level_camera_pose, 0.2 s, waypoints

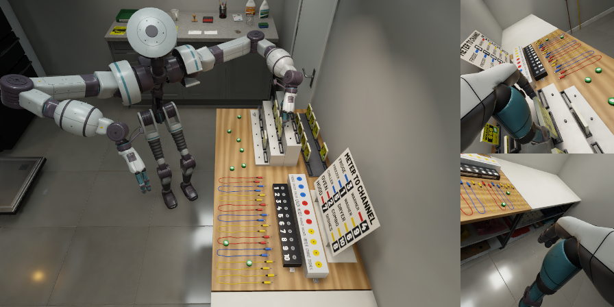R -409 1096 853, 0 100 0, 50 0 -86, 119, tips 21 -14 152, 30 130 154, 6 130 155. L 325 1111 1307, -12 99 -2, -2 2 100, 45, tips 21 -13 153, 21 -102 154, 9 -56 78. Base. Camera 2194, 1 73 68, 100 -1 0
R398774463500600500550500414119t500500500i500500500m500500500 L581778577488599498498502600045t500500500i500500500m500500500 B500500500

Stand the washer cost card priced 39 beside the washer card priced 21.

L581779577488599498498502600030t501480498i502520498
